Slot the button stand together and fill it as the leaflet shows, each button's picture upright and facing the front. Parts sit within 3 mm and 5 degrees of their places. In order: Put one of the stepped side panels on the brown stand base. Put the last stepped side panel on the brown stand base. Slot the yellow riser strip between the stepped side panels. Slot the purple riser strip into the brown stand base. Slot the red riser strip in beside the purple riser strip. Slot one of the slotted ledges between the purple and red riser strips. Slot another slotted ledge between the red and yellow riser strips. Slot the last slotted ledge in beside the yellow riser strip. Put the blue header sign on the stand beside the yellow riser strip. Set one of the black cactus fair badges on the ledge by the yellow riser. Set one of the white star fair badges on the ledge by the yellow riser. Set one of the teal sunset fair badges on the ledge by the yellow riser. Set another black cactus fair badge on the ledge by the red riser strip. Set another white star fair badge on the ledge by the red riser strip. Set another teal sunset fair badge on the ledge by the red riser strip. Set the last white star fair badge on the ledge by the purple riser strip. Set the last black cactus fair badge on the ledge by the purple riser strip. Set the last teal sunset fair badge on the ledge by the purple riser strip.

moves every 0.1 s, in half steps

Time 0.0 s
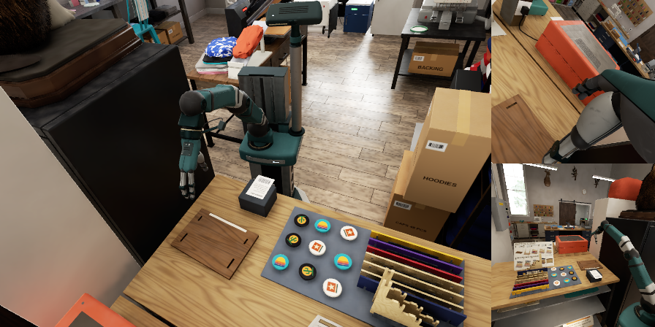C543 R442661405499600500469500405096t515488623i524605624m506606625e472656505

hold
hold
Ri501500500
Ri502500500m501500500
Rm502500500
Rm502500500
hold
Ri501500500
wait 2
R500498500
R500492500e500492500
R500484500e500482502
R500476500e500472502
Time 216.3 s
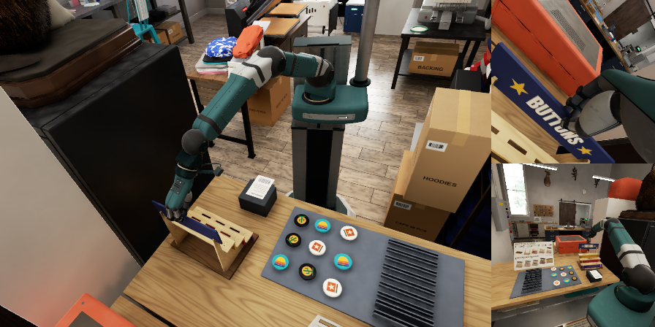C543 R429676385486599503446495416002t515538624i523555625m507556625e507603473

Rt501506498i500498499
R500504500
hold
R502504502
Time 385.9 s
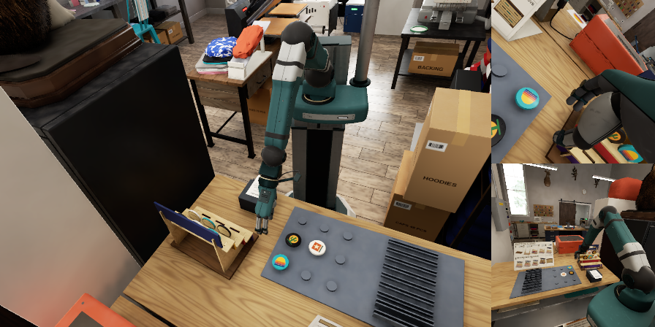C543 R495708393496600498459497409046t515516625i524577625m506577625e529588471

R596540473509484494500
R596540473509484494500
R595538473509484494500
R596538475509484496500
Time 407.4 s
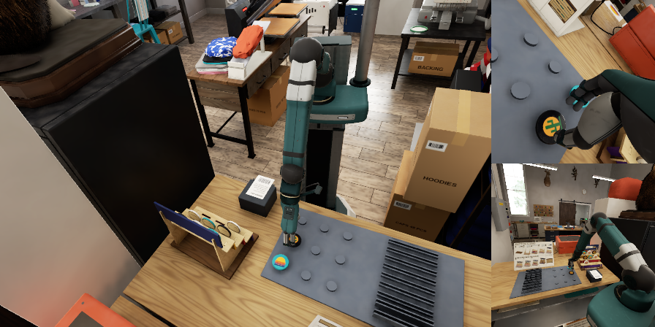C543 R513724393504599512467513406045t515517625i524577626m506577626e534596462

hold
hold
hold
R498526498
R498548498498500500500
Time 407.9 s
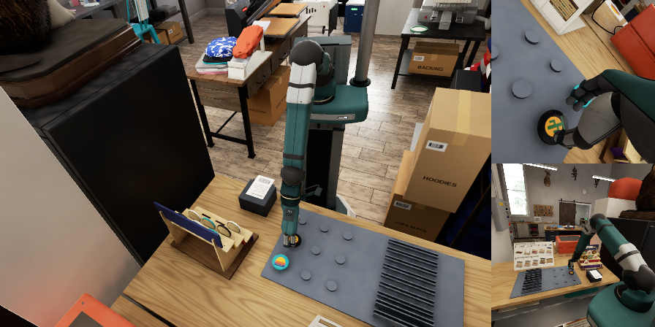C543 R513728392504599512467513406045t515517625i524577626m506577626e533598461

R498544498
R500528500
R501516504498500502500
R501510504496500501500
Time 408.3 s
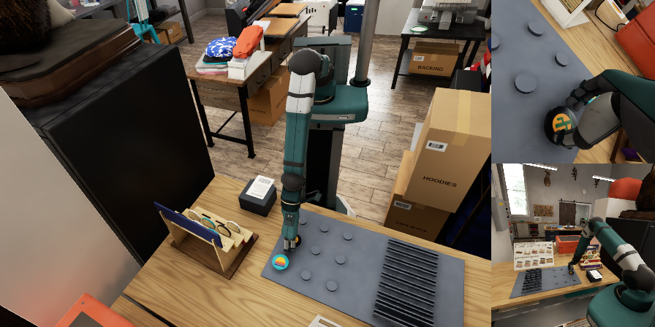C543 R513734393504599510467511406045t515517625i524577626m506577626e532603458

R501508504496500501500
R501506504496500501500
hold
hold
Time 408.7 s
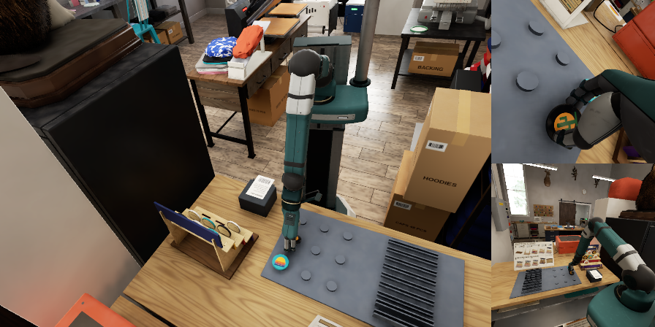C543 R513735393503600508467509406045t515517625i524577626m506577626e532603458

hold
R502500502t500507500i500493500m500494500
R501500504
R503498507498500502500i500493500m500494500
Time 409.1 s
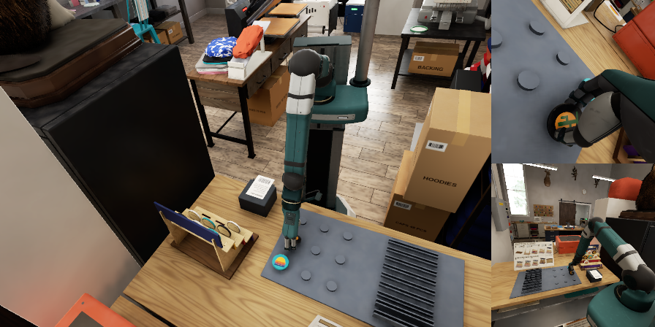C543 R513735394503600508467508406035t515522625i524571626m506572626e532603458

R503498507496500501500t500500499i500493500m500494500
R503500507496500501500t500499500i500493500m500494500
R502498509496500501500t500498500i500492500m500494500
R502488511493500503500i499492499m500498499
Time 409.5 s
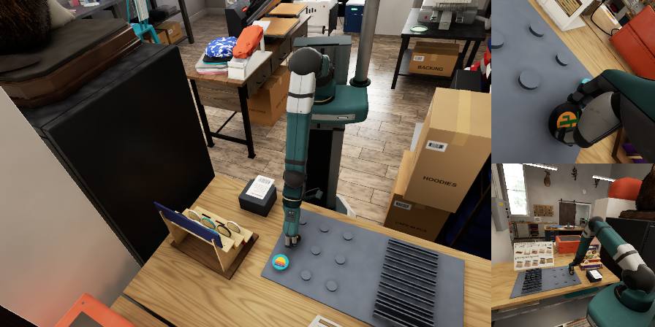C543 R514734395501600504466504406031t515521625i525565627m506570627e532602459

R505476515491500504500t500502500i499496499m500496498
R505472517491500502500t501507499i499496498m500494497
R505476515t501510498i499497498m500494498
R505480515t500505500i500496500m500496500
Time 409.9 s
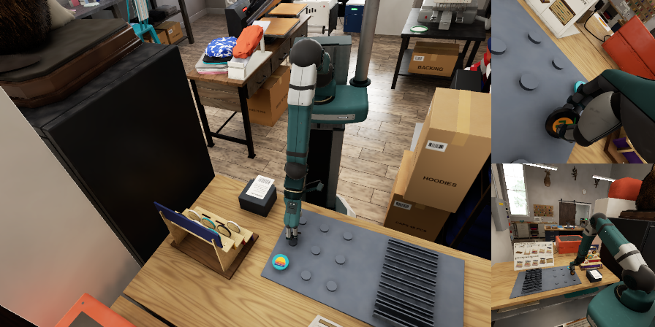C543 R515729398500600499466499406017t516528623i523558624m506563624e533597462

R507484518t499503501i501498501m500497501
R507488518t499501501i501499501m500497501
R504492513t500504500i500496500m500496500
R502498509t500506500i500495500m500495500
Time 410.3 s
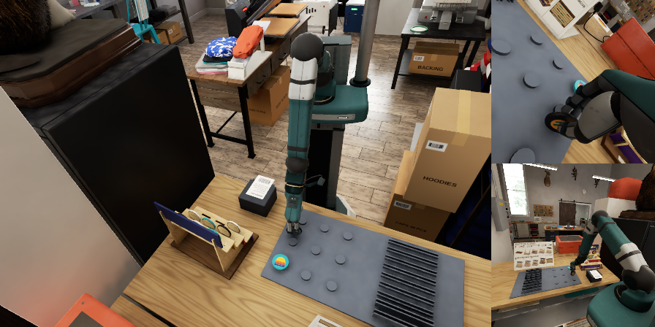C543 R516727402500600499466499406011t515531624i524555625m506559625e534594464

Rm500495500
Rt500505500i500496500m500495500
Rt500505500m500495500
Rt500501500i500499500m500499500
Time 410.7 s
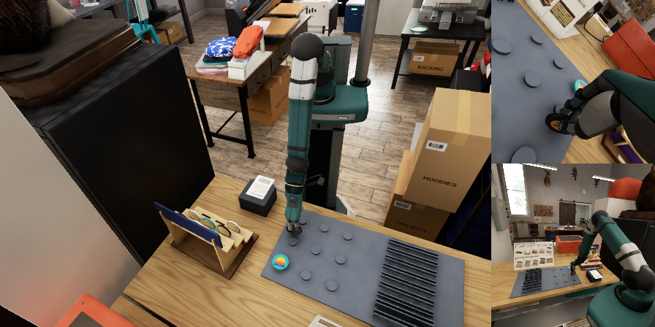C543 R516726402500600499466499406004t515534625i524552626m506554626e534593464

Rt500505498i499498499m500499499
Rt501509497i498496498m500498498
Rt501512496i498495498m500496498
R502498498t501510497
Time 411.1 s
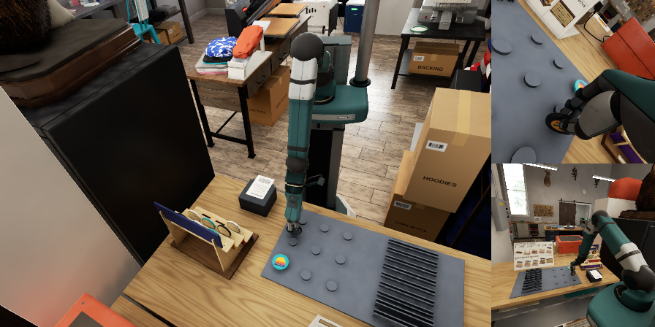C543 R516727402500600499466499406003t515536624i524552626m507555625e534594464

R517488483500494500500
R532480471498490502500t501508498
R524494478
R509516494t501507498
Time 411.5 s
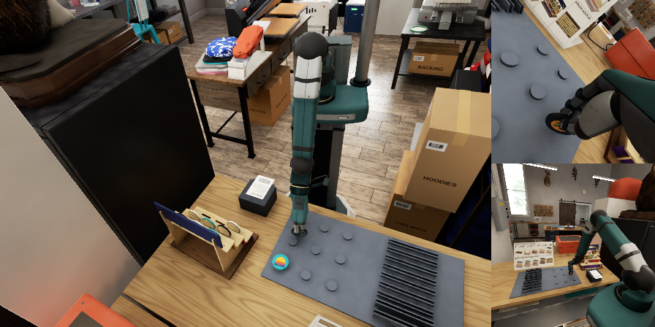C543 R521725397499600498471498404003t515536624i524552626m507554625e537593464

R500522498
R498516500i499496499m499497499
R500514500
R498514500
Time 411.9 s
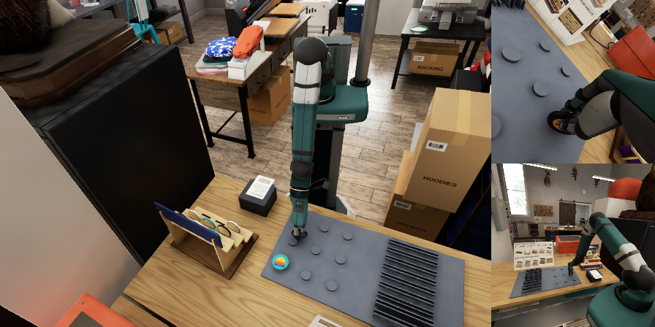C543 R521729397499600498471498404003t515536624i524552626m506554625e536596462

R489510502500502500500
R479508504500504500500i499495498
R475506505500506500500
R475506505500506500500t500506498
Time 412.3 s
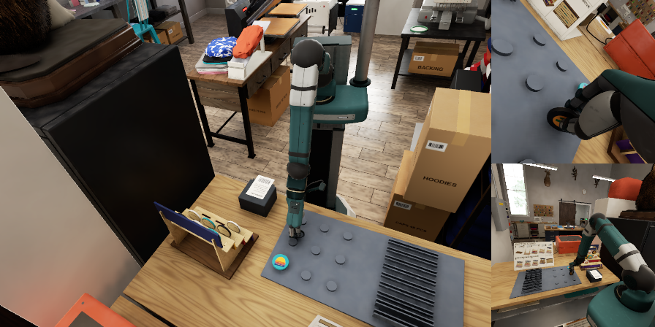C543 R516730398499600498467498405003t515536624i524552626m506554625e534597461

R475506505500506500500
R477506506
R477506506500504500500
R477506504500504500500
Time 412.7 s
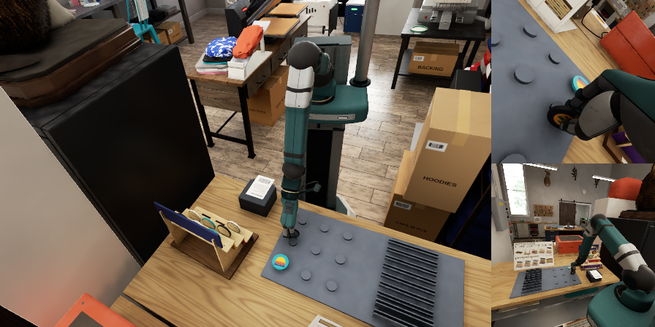C543 R511731399499600499464498407003t514535624i524552626m506554625e532598461

R479506504500504500500
R481508505500504500500
R481508505500504500500
R481508505500504502500
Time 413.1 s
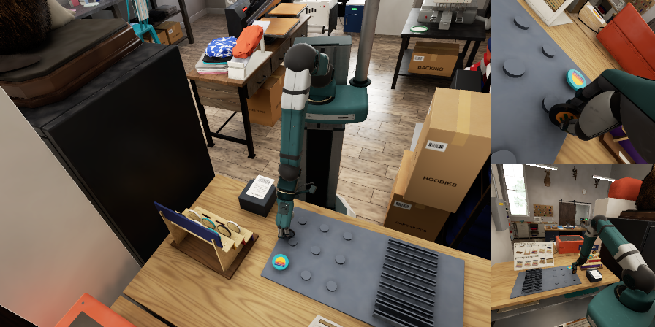C543 R507733400499600499461498408003t514535624i524551626m506554625e529600461

R483508505
R485508505500504500500t502507498
hold
hold
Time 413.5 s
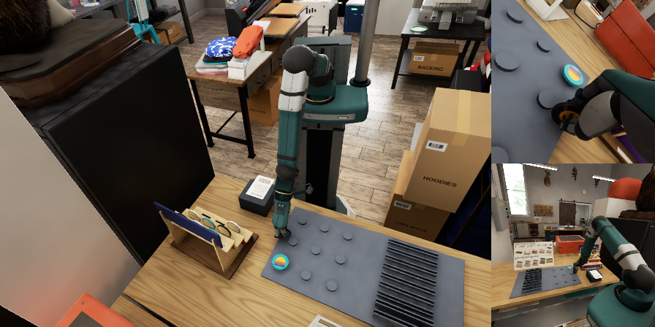C543 R505734401499600498459498409003t514535624i524552626m506554625e528601461

hold
Rt501505499i499497499m500498499
Rt500502500i500499500m500499500
Rt500499500i500501500m500501500
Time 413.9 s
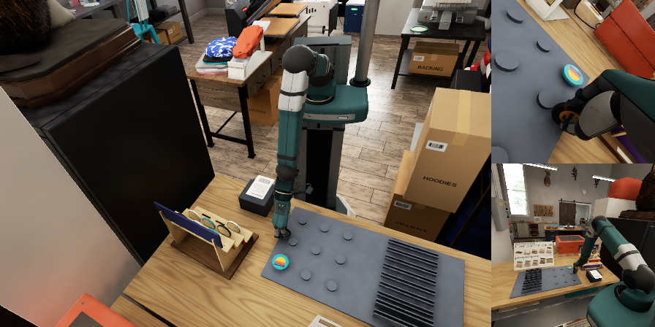C543 R505734401499600498460498409004t514535624i524552626m506555626e528601461

Rt500497500i500504500m500503500
Rt500496500m500504500
hold
Rt501500500i500506500m500503500
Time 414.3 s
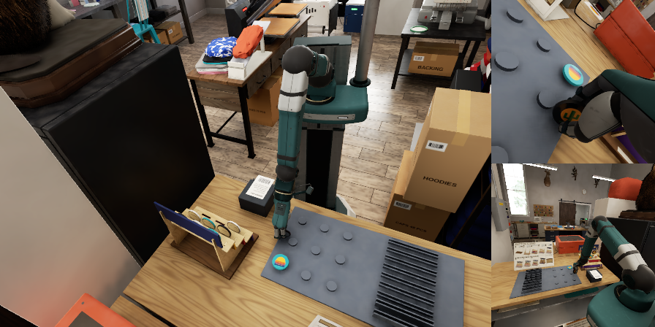C543 R505734401499600498460498409011t514531624i524556626m506558626e527601461

Rt501502500
R500498500
R500484500i500501500
R500472500
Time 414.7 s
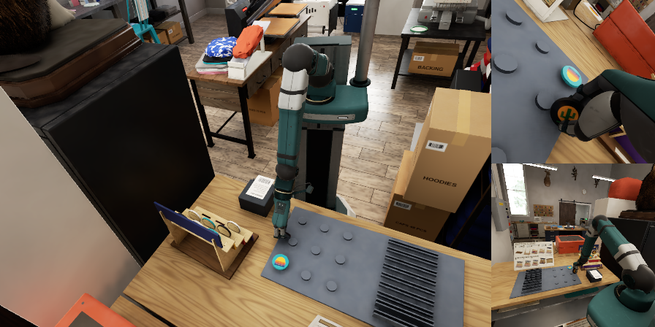C543 R505732401499600498460498409012t515533624i524560626m506560626e528600462

R502466500
R502468500
R500480498
R500494500
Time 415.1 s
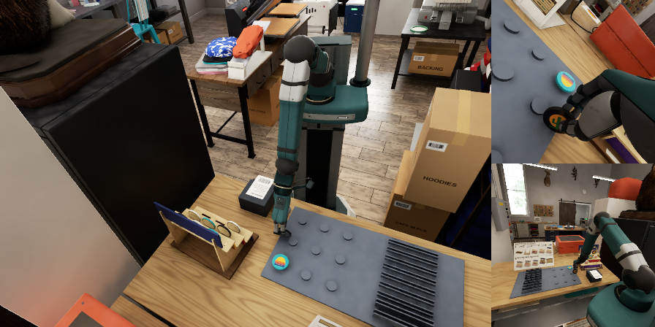C543 R505727401499600498460498409012t515533624i524560626m506560626e529595465

hold
hold
Rt500505500i500494500m500495500
hold
Rt500505500i500494500m500494500
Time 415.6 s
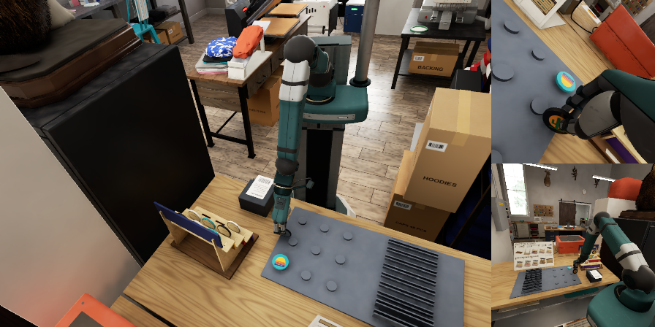C543 R505727401499600498460498409005t515536625i524556626m506556626e529595465

Rt500501500i500494500m500494500
Rt500504499i500497499m500498499
Rt501509497i499496498m500498498
Rt501514495i498495497m500497497
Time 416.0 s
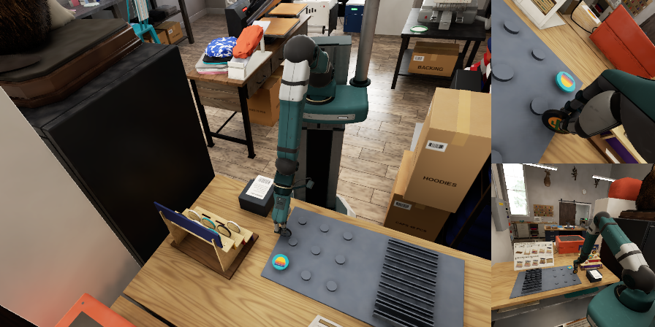C543 R505726401499600498460498409003t514536625i524552626m506555626e529595465

Ri499498498
Rt503512496i499499498
Rm499495497
Ri499497497
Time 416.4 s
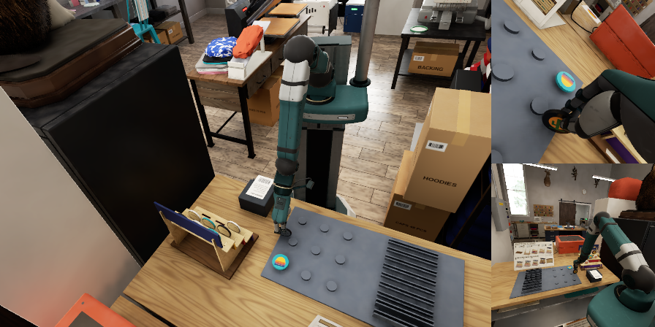C543 R505727401499600498460498409002t515537624i523554626m507555625e529595465

hold
hold
R520488500496496501500t501509497i499494498m500497499
R537482499493492503500t501508498
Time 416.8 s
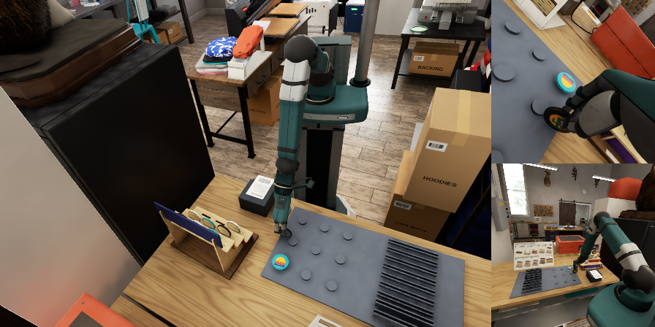C543 R507726401499600497461497408002t515538624i524555625m506555625e530594465

R528498501495494503500t501507498i499495498
R512518500
R502524498
R500520498i499496499m500497499
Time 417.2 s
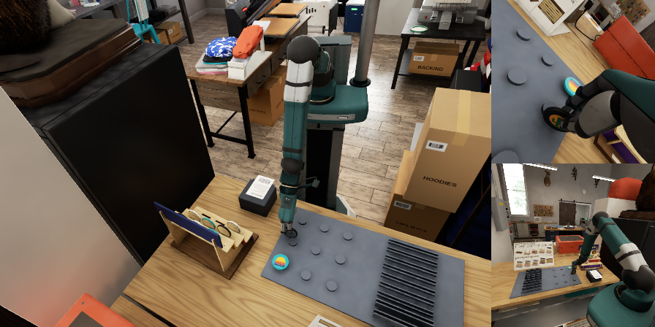C543 R510727401498600495463495407002t515537624i524554625m506555625e531595464

R502518500500500500500t500507498
R500518500
R493514503
R487508506500502500500t501506498
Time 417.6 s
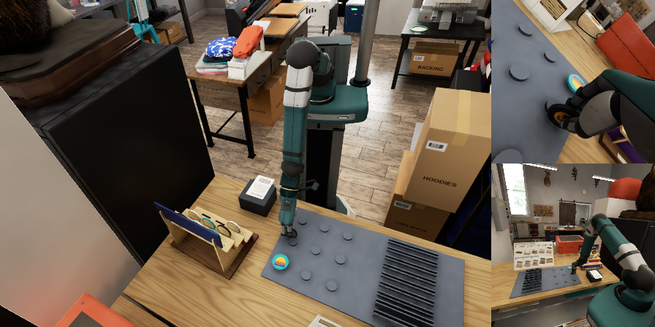C543 R510731401498600495463495407003t515537624i524555626m506555625e530598462

R484506507500504500500
R484506507500504500500
R484506507500504500500
R485506505
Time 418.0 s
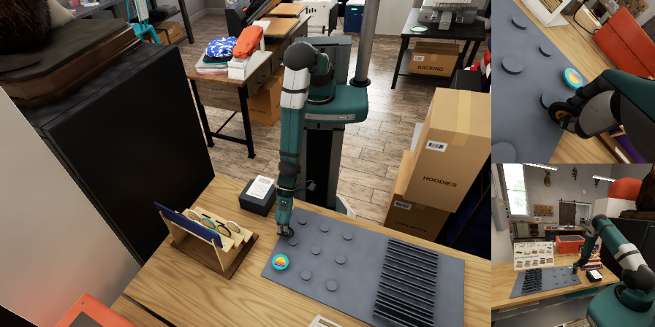C543 R507732402498600495461495408003t515537624i524555626m506555626e528599462

R491504504500502500500
hold
hold
hold
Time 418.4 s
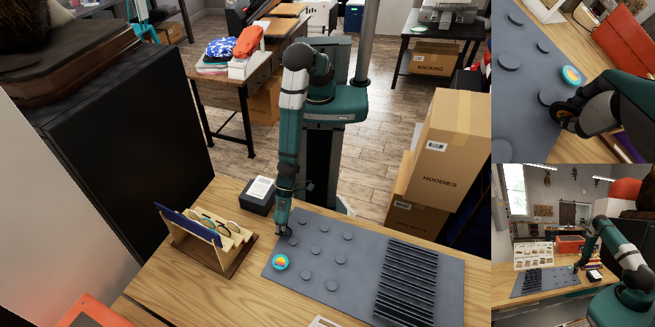C543 R506732403498600495460495409002t515538624i524554626m506555625e528599462

Rt500503499i500498499m500499499
Rt500499500i500501500m500501500
Rt500498500i500503500m500502500
Rt500496500i500504500m500504500
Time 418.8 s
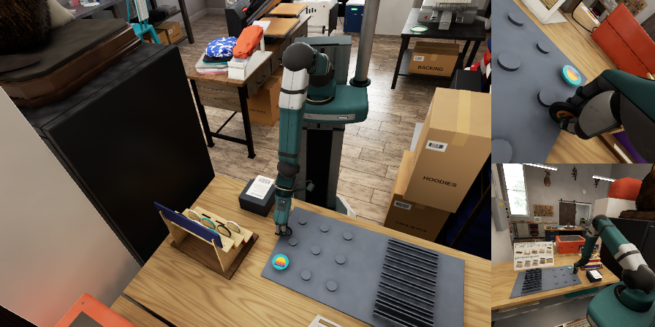C543 R506732403498600495460495409005t515536624i524556626m506556626e528599462

Rt500497500
Rt500499500i500504500m500503500
Ri500502500
hold
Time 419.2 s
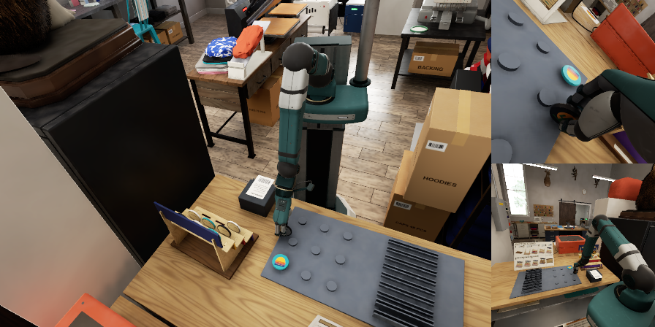C543 R506733403498600495460495409011t515534624i524560625m506560626e528599462

R500492498
R502482498
R504474499
R506472499500498500500
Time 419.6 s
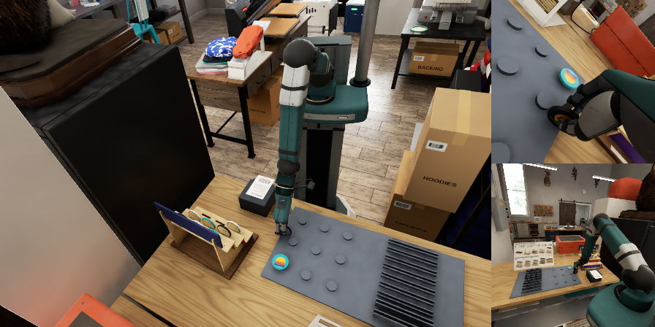C543 R506729403498600495460495409011t515534624i524560625m506560626e529597464

R504478499
hold
hold
hold
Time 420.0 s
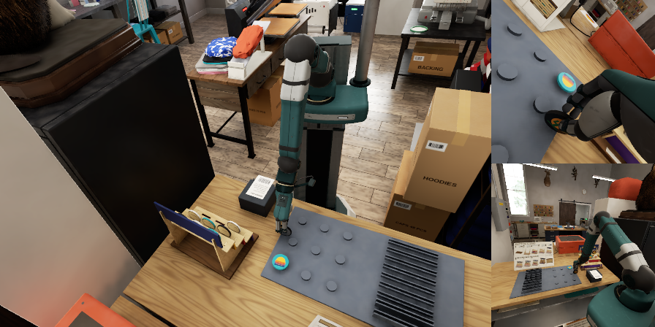C543 R507726402498600495460495408011t515534624i524560625m506560626e530595465

Rt500504500i500495500m500494500
hold
Rt500504500i500495500m500494500
Rt500501500i500494499m500494499
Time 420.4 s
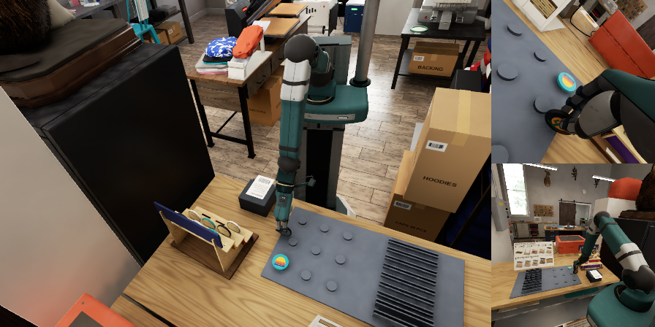C543 R507726402498600495460495408004t515536625i524556626m507555626e530595465

Rt500503499i500498499m500498499
Rt501507498i499498499m500497498
Rt501512496i499498499m499497498
Ri499496498
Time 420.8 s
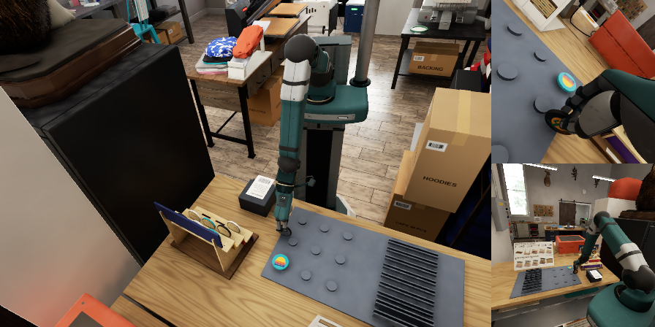C543 R507726402498600495460495408003t515537624i524555625m507554626e530595465

Rt501511496i499495498m499495497
Rt501510497
hold
Rm500495498
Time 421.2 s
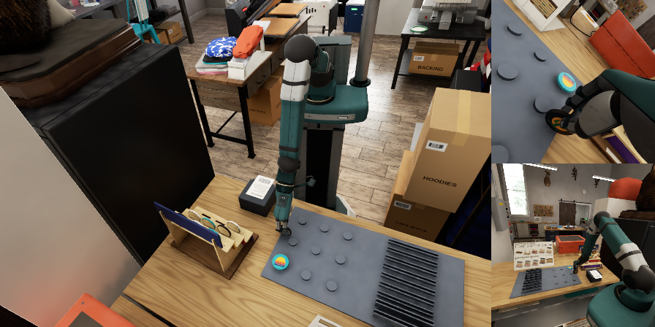C543 R507726402498600495460495408002t515538624i524555625m506554625e530595465

hold
R486486508500500502500t501509497
R463460524499502508500t501508498
R442448538496504511500i499496499m500496498
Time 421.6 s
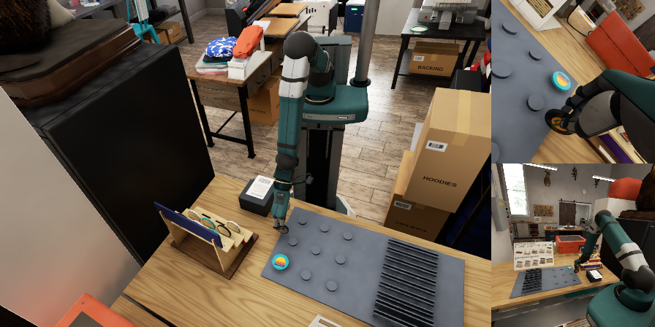C543 R503722404495600495460493409002t515538624i524555625m506554625e529591468

R426454547496506513500t500507498
R420462550497506516500
R415464552499506516500
R414464549499508516500
